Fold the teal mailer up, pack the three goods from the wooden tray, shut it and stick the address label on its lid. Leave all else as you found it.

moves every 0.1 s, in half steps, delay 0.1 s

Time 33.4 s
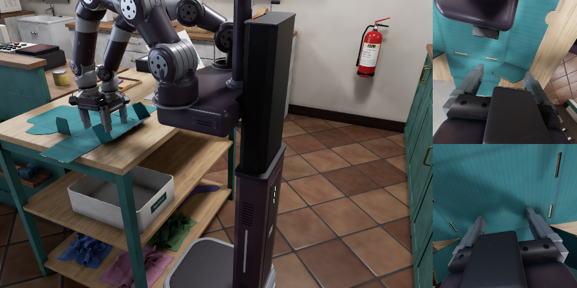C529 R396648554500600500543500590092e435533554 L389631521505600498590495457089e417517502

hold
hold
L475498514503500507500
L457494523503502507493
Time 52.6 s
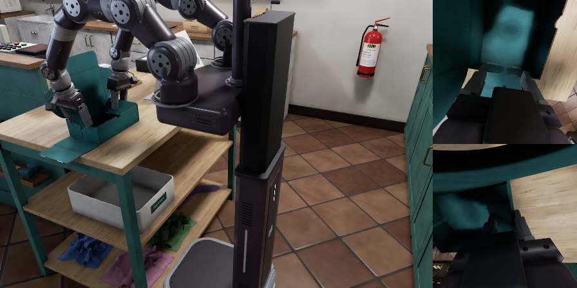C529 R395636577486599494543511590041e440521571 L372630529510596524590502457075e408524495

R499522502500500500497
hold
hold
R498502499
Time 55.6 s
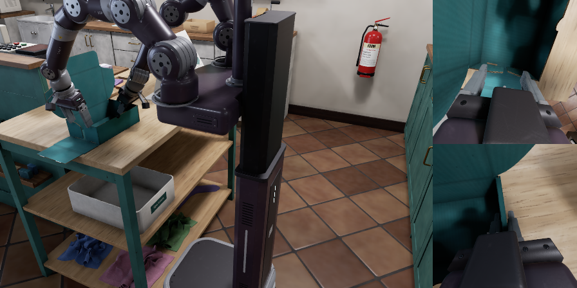C529 R396642581452581533544490589016e461537558 L372630529510596525590502456075e408524495

hold
hold
hold
hold
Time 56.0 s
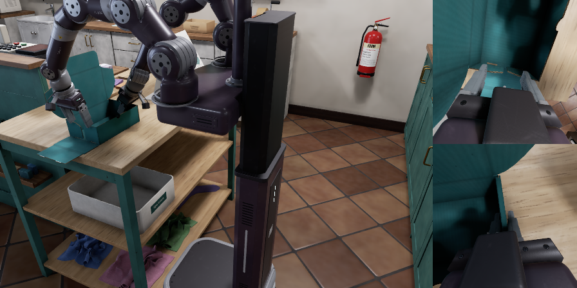C529 R396642581452581532543490590016e461537558 L372630529510596525590502457075e408524495

R502522501503500495508e486510500
R503524500e483512500
R503526500503500495508e483514500
R502526501e488516496
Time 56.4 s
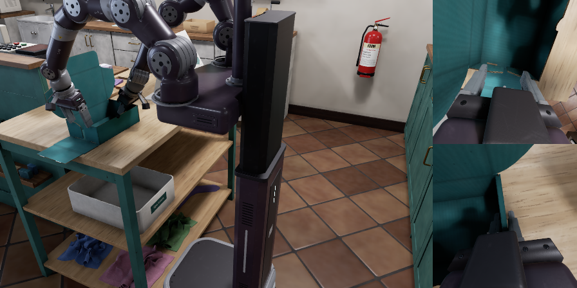C529 R396643581452582532543489590017e460537558 L372630529510596525590502457075e408524495

R500528500503500500508e492520497
R500530500504500501500
R500530500
R500530500504498501508
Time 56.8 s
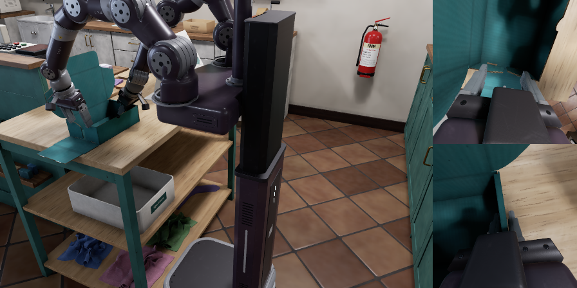C529 R397644581454583533544489589018e458537558 L372630529510596525590502457075e408524495

R500530500
hold
hold
hold
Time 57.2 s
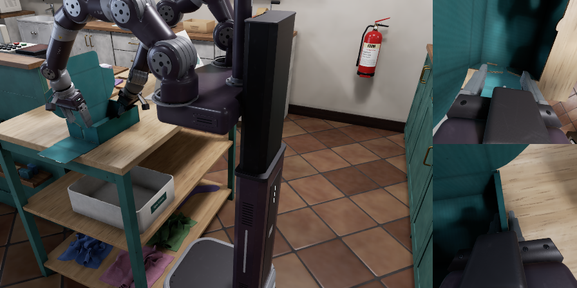C529 R397645581455583532544489589018e457537559 L372630529510596524590502457075e408524495

hold
hold
hold
hold
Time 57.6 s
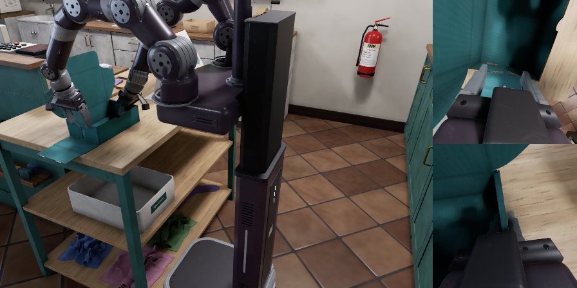C529 R397645581455583532544489589018e457537559 L372630529510596524590502457075e408524495

hold
hold
hold
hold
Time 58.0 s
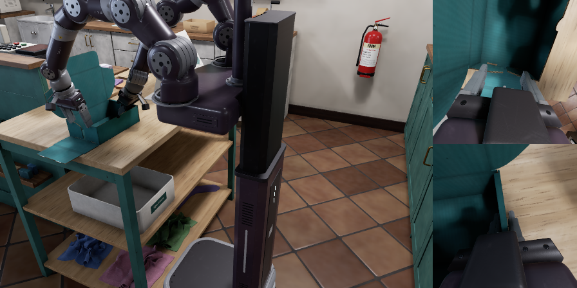C529 R397645581455583532543489589018e457537559 L372630529510596524590502457075e408524495

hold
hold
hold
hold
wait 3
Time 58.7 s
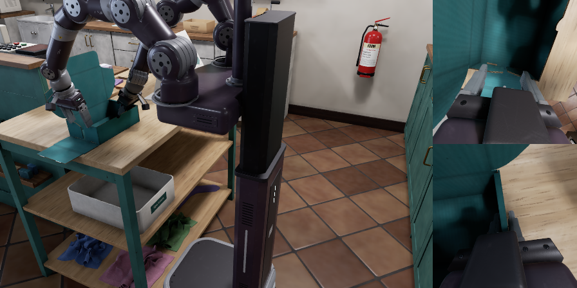C529 R397645581455583532543489589018e457537559 L372630529510596524590502457075e408524495

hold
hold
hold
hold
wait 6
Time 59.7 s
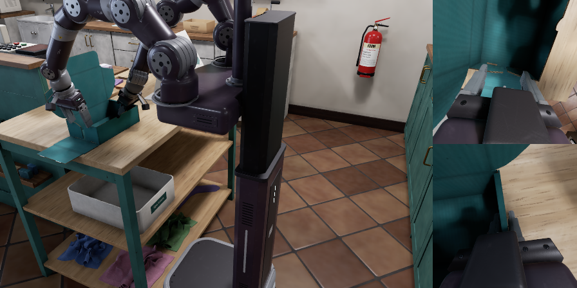C529 R397645581455583532543489589018e457537559 L372630529510596524590502457075e408524495

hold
R497524500507498505511 L509514509
R497522500 L513506516497498498500
L510498514487490501500
R499522502 L505488506477482505500
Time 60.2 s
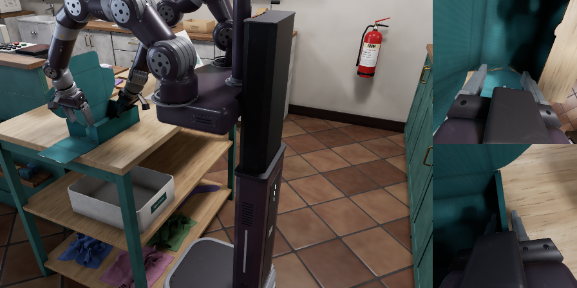C529 R397645581455583532542489590029e458537559 L373630531509597521591500460076e409523498

R499516502 L500480503471478509500
R499512502 L497478500473476510493
R499512502 L493480495478474507500
L490482486485470504489
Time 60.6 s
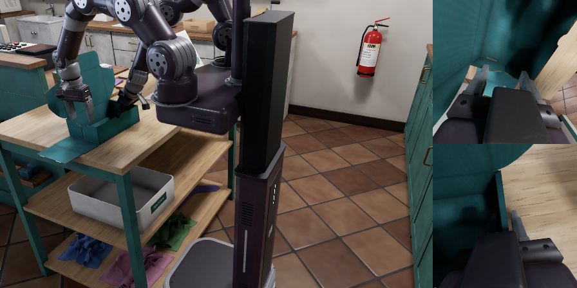C529 R397645581455583532542488590029e458537558 L373626531501600505597500474069e413520502

L486488475492466501500
L480492469497464500488
L479496468500462500500
L479496468500462500489
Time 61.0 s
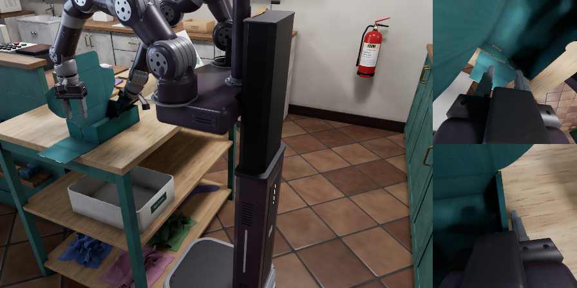C529 R397644581454583532542488590029e458537558 L370624525500600501600500499046e413518501

L480496466500464500500
L480496466499464502491
L480500466499462502500
L479504463497462500492
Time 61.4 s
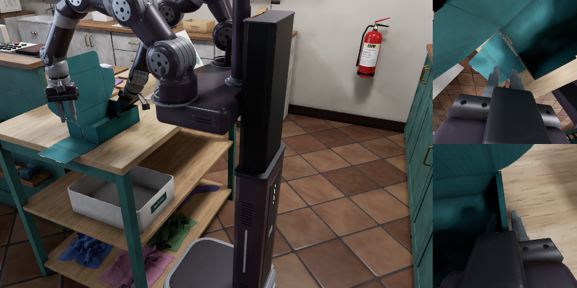C529 R397644581454583532542488590029e458537558 L365623518499600501596501527026e411517497

L477508459497464500500
L478512455499464502492
L478514455498462503500
L478516458498462503490
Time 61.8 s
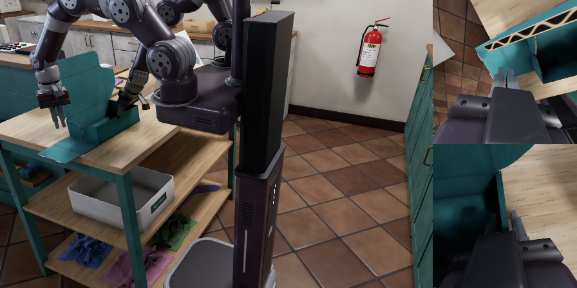C529 R397644581454583532542488590029e458537558 L361625509499600499585501553010e408519492

L478518458498464503500
L480520456499464502500
L478524455499464502500
L478530455498462503500
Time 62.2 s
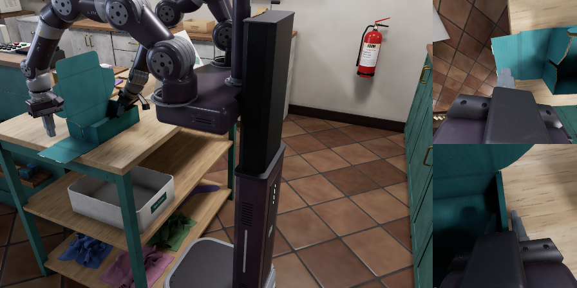C529 R397644581454583532542488590029e458537558 L356629500498600498567503574000e404522488

L481536457496462502500
L482544463496466502500
L488558475499478502500
L495566489499490502500
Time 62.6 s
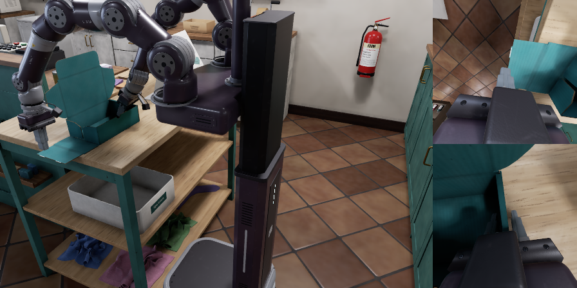C529 R397644581454583532542488590029e458537558 L352638491498600495546505589000e400529484

L501554498
R500514503 L502534501
L502520504
L504512505
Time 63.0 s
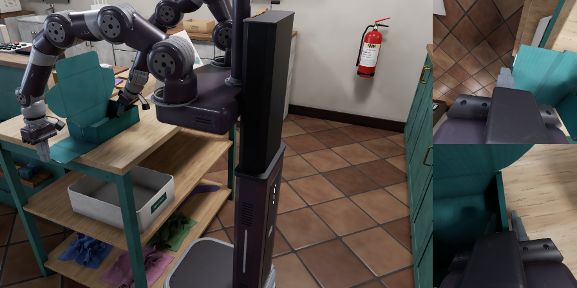C529 R397644581454583532542488590029e458537558 L352648491498600495543506590000e397539484

L507506515
L511502522
L511498520
hold
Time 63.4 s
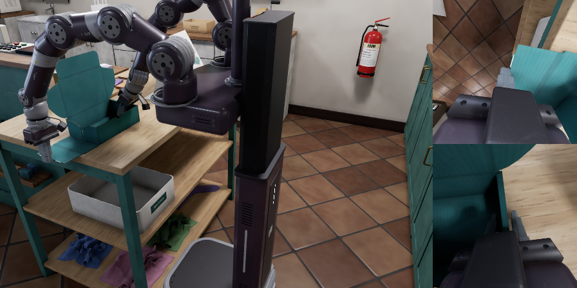C529 R396644581454583532542488590029e458537558 L352649492497600495544506590000e398539485

hold
hold
L503486510501504498500
L497474508504506498500
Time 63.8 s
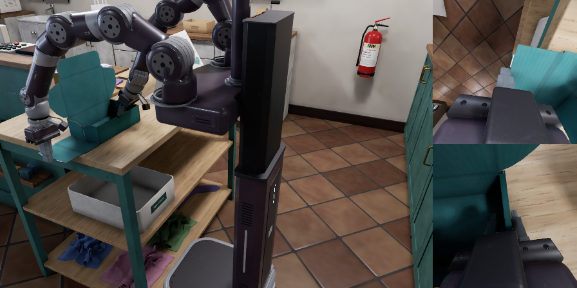C529 R397644581454583532542488590029e459537558 L352648493497600494545507589000e398538486

L501464513
L507460517505502496500
L515458528513502492500
L521460537524500487500
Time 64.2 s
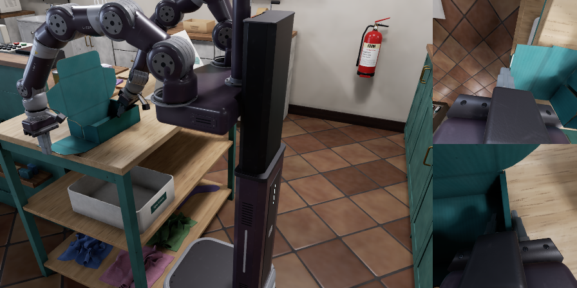C529 R397644581454583533542488590029e458537558 L353640496499600499547501588000e399532485

L525468545529500484500
L527480548530500482500
L523500541521500488500
L513506526
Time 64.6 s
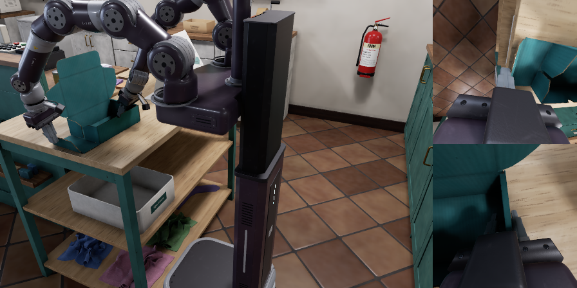C529 R397644581454583532542488590029e458537558 L357635503508598516546482587000e400530484

L512480521
L512448521500500500520
L513438526499500502500
L515446530495500504531
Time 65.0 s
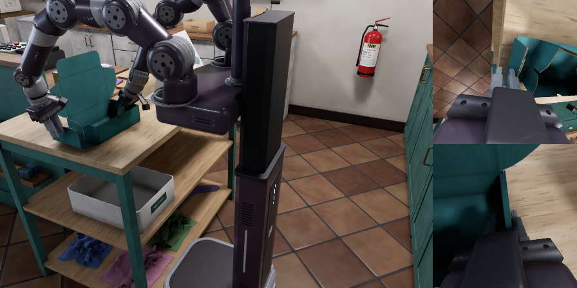C529 R397644581454583533542488590029e458537558 L360629508509598517546481587020e401526485

L520456538489500505500
L522468545488500506526
L524482549487500508500
L527494551485500507500
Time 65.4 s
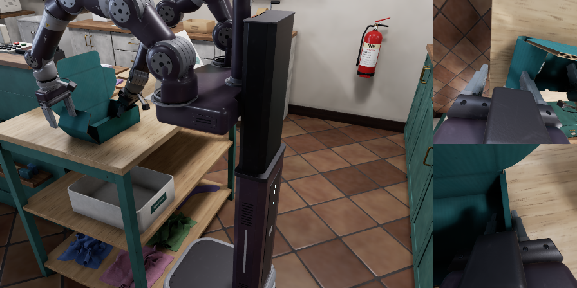C529 R397645581454583533542488590029e458537558 L364621517503600509547491588072e409517493

L529508552485500507500
L527520551488500506500
L523532543497500500500
L518542530508500496496
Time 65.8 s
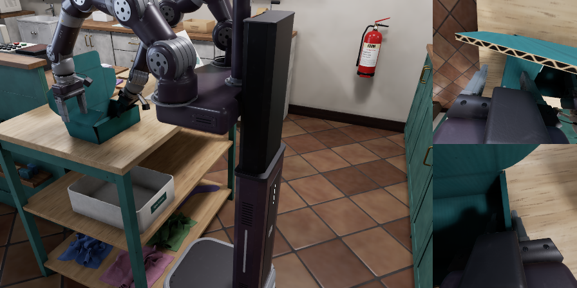C529 R397644581454583533542488590029e458537558 L370624528500600501546499589072e412519502

L510548517517500490500
L506546509521500488482
L504532508516502492500
L506516509
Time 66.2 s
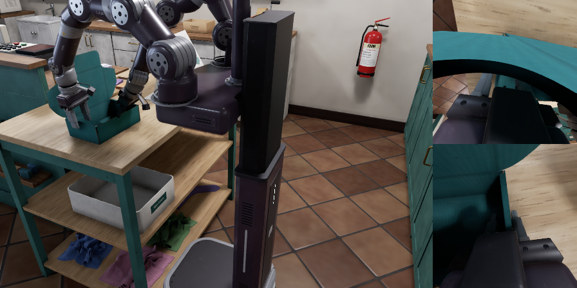C529 R397644581454583533542488590029e458537558 L372633532507599513546485587050e409525501

L505506506
L503506502500500500493
L501520498499498504500
L498534496499498509500
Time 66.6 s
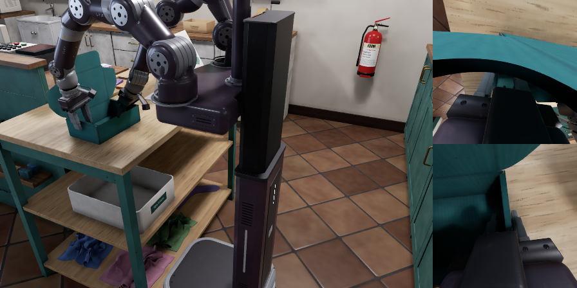C529 R397644581454583533542488590029e458537558 L372634533506599514546485587043e409526502

L497528493491500516500
L497516490482500522500
L497506493480500525500
L497504493483500525503
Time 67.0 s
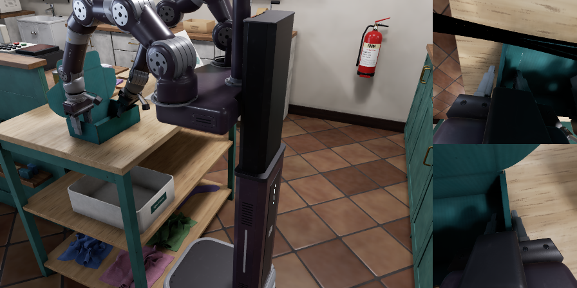C529 R397644581454583533542488590029e458537558 L372639531494600506547498588043e410528504

L495504494492500529500
L496506495500502532497
L498504496503504534500
L496504495505504535491
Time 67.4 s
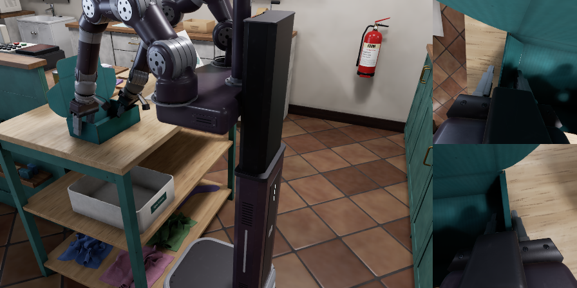C529 R397645581454583533542488590029e458537558 L371640531470595503546512588044e418527506

L496502492509504533500
L495500489511504530495
L495502489510502524500
L494500488509502519494e537532468
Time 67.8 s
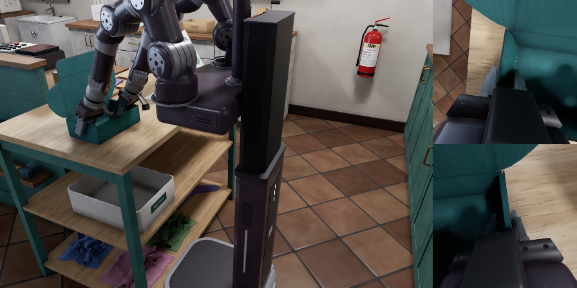C529 R397644581454583533542488590029e458537558 L371640530452587511546515587035e430534499

R500512503502502504500 L492502487506502516500e513512485
L491500491506500516483
L491502491505500511500
L494506491
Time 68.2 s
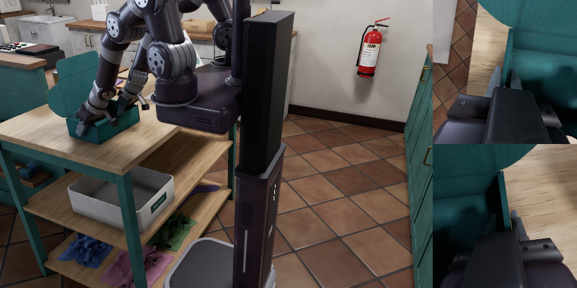C529 R396644581454583533543488590029e457537558 L371640529444581517546513588019e435538494

L493506493
R500514503
L495514494
L495520494495498504496
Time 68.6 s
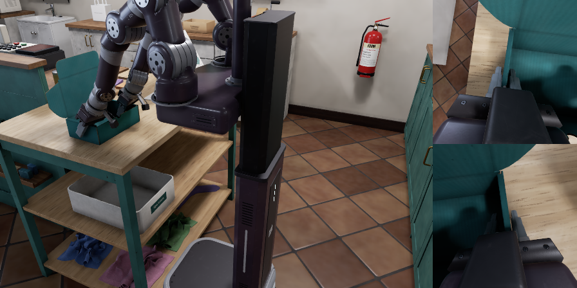C529 R396644581454583533543488589029e457537558 L371641528444581519547512588017e435538494

L495520494
L495518494494498501505
hold
hold
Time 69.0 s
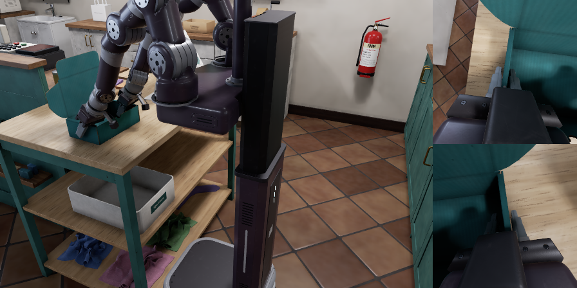C529 R396644581454583533543488589029e457537558 L370641528444580519546512588017e435539494

hold
hold
L496520495493498503508e489510512
L498522496e488510514
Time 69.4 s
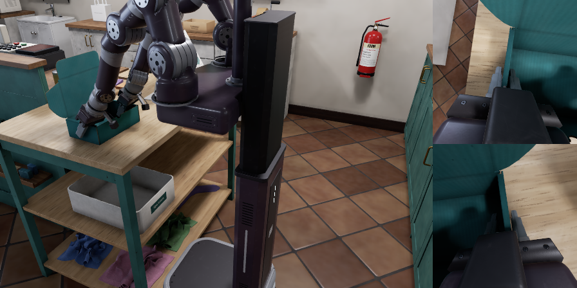C529 R396644581454583533543488589029e457537558 L370641528443580519546512588017e435539494

L497522498494498501508e488512514
L497524498e490516510
L497526498e493520510
L497528498498500503500e494522508
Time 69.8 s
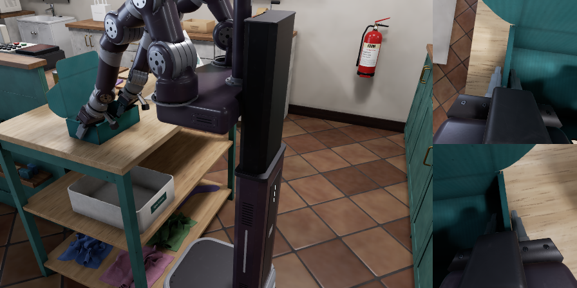C529 R396644581454583533543488589029e457537558 L370643528444581517546513588019e433538495

L497530498499500504508e497526505
L496530499e498528503
L496528499e502530501
L496528499498502506500e504530501
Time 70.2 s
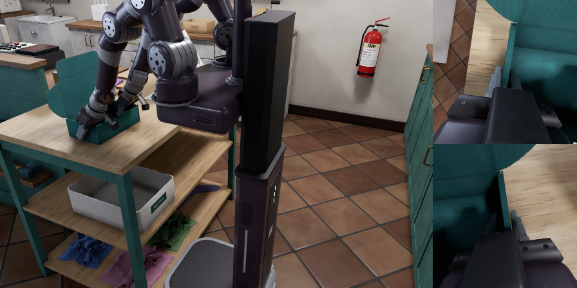C529 R396644581454583533543488589029e457537558 L371643528445582517546513588019e431538497

Le506532499
hold
hold
hold
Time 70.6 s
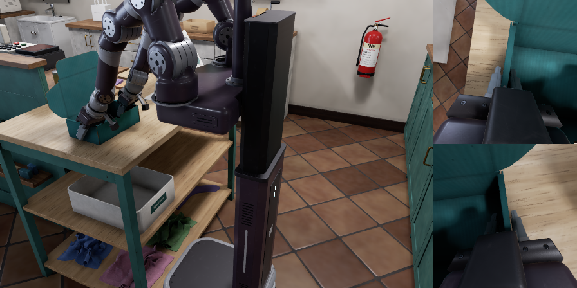C529 R396644581454583533543488589029e457537558 L371644528445582516546513588019e431538497

L496524499500500507511
L496522499
hold
L496520499
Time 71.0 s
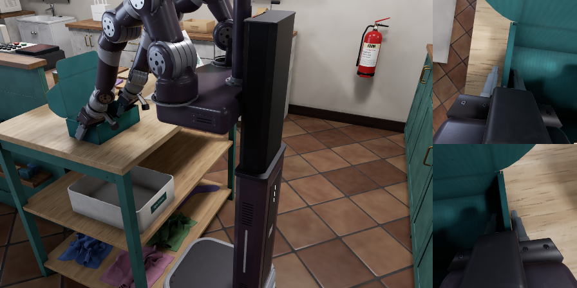C529 R397644581454583533543488589029e457537558 L371644528445582516546514588030e431538497

L496516499
L496512499
L494510501
hold
hold
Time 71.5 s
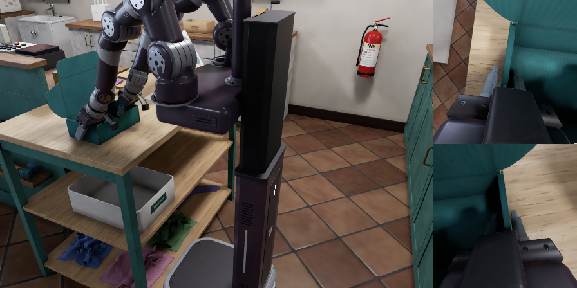C529 R397644581454583533543488589029e457537558 L371643528445582516546514588030e431537497

R499502502 L498500499
R498492499502500501500 L501490498500500503500
R500488500499504492500 L500488500492498494500
R503486500494506481500 L497488500486496485500
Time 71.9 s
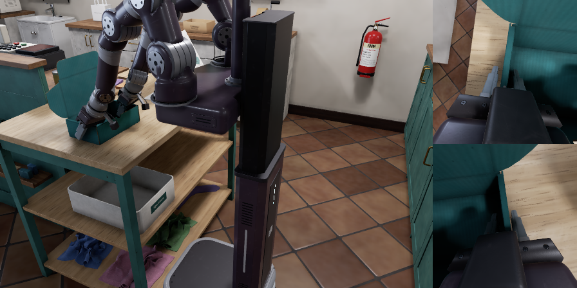C529 R397644581455583533543488590029e458536558 L371643528445582516546514587030e432537497

R504492498493506478500 L497490500485496482500
R504496498495506482500 L497494500489496485500
R506496499496506485500 L498496499489496488500
R507494497493504485500 L501496498489496488500
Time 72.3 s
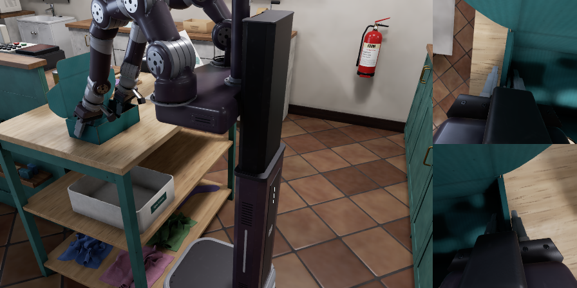C529 R397642580468590531545485588029e448529559 L370641528455589507546517587030e423529504

R507496497493504485500 L504496498490496486500
R506498499493504485500 L504498498493498485497
R503500500492502484500 L501498498493498485497
R504500498490502486500 L501498498493498485500
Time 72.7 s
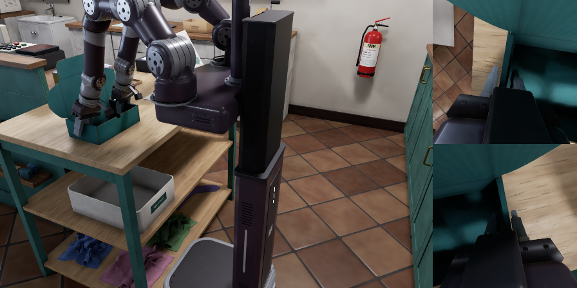C529 R398641580479594528546484587029e441525560 L370640528464593500546518587027e416524510

R506500499492502487500 L502500497494496484500
R506500499492502487497 L504498498496496485500
R506500499492504487500 L504498498496498485500
R504500498490504486496 L504500498494498484497
